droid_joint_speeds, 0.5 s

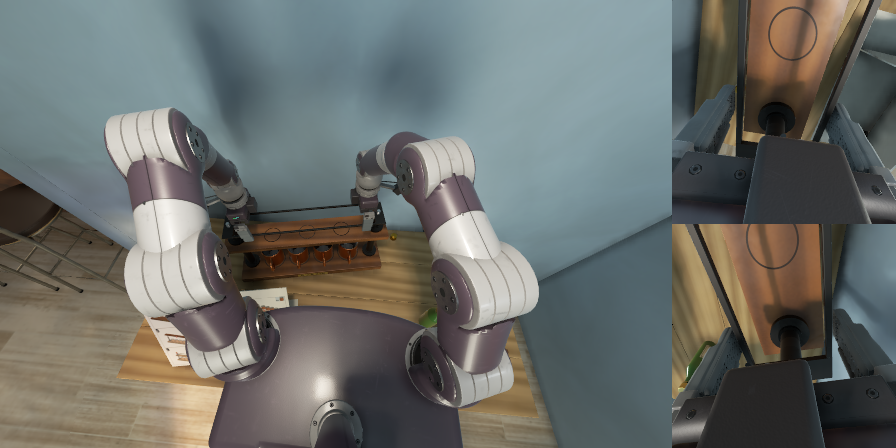R joints -20 29 34 74 -1 44 -81, 480 -39 303, 0 -1 -100, 98 20 -1, 94. L joints 21 19 31 98 1 30 -100, 407 320 305, 1 0 -100, -98 -20 -1, 94. Torso joints 877. Base. Camera 13 8 959, 54 5 -84, 9 -100 0

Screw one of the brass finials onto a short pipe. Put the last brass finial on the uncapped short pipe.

[0.02, -0.15, -0.07, 0.05, 0.00, 0.16, 0.00, 0.00, 0.00, -0.05, -0.03, 0.02, 0.00, 0.06, 0.00, 0.00, 0.000, 0.000, 0.000, 0.000]
